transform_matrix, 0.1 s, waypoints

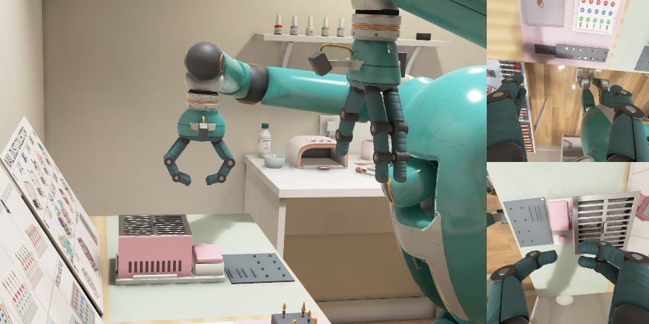R 508 -157 168, 3 0 -100, 100 -9 3, 28, tips 0 -23 130, 12 22 130, -12 22 131. L 383 302 317, 0 0 -100, 0 -100 0, 126, tips 0 75 145, 12 -74 147, -12 -74 147. Base. Camera 746 1070 481, -25 -95 -21, -97 25 4
right matrix: 0.094 0.995 0.025 0.508 0.996 -0.094 -0.003 -0.157 -0.001 0.025 -1.000 0.168; gripper: 0.028; thumb: 0.000 -0.023 0.130; index: 0.012 0.022 0.130; middle: -0.012 0.022 0.131
left matrix: 1.000 0.000 -0.001 0.383 0.000 -1.000 -0.005 0.302 -0.001 0.005 -1.000 0.317; gripper: 0.126; thumb: 0.000 0.075 0.145; index: 0.012 -0.074 0.147; middle: -0.012 -0.074 0.147
base: 0.000 0.000 0.000

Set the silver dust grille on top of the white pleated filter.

right matrix: 0.094 0.995 0.020 0.438 0.996 -0.094 -0.004 -0.163 -0.002 0.021 -1.000 0.203; gripper: 0.029; thumb: 0.000 -0.024 0.130
left matrix: 1.000 0.001 0.000 0.383 0.001 -1.000 -0.001 0.302 0.000 0.001 -1.000 0.318
